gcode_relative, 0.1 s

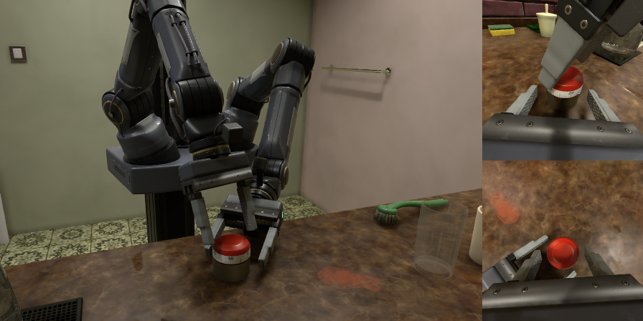R 621 -223 78, 43 2 -90, 4 -100 0, 75. L 615 -206 27, 55 -76 -34, -81 -59 0, 87. Camera 1060 -506 352, -79 55 -29, 57 82 2

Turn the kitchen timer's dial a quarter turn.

T1 G91 G1 X-12.5 Y0.1 Z13.4 A0.0 B0.0 C0.0 S86.5
T2 G91 G1 X-10.6 Y13.0 Z7.5
